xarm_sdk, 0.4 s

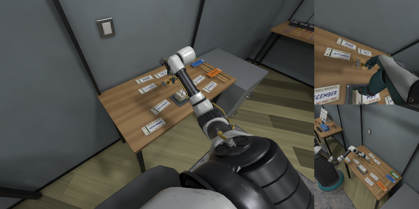R 543 -478 170, 0 0 -100, 92 -39 0, 64, tips 15 7 125, 24 86 126, 6 86 126, -9 40 66, -21 39 59. Base. Head -34 49. Camera 77 -39 661, 52 -37 -77, -56 -83 2
arm.set_servo_cartesian([542.9, -477.7, 169.9, 179.9, 0.0, 67.0])
arm.set_gripper_position(567)
arm.move_thumb(14.5, 7.2, 124.8)
arm.move_index(24.0, 86.2, 125.6)
arm.move_middle(6.3, 86.3, 125.5)
arm.move_ring(-9.5, 39.6, 66.0)
arm.move_little(-21.4, 39.3, 59.4)
base.move(0.0, 0.0, 0.0)
head.move(-34.3, 48.6)

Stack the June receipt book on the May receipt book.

arm.set_servo_cartesian([553.5, -460.2, 172.1, 179.9, 0.3, 64.5])
arm.set_gripper_position(568)
arm.move_thumb(14.6, 6.7, 124.8)
arm.move_index(23.8, 86.9, 125.5)
arm.move_middle(6.3, 86.9, 125.6)
arm.move_ring(-9.5, 39.6, 66.1)
arm.move_little(-21.0, 39.4, 59.5)
base.move(-0.1, 0.0, 0.0)
head.move(-34.2, 48.6)
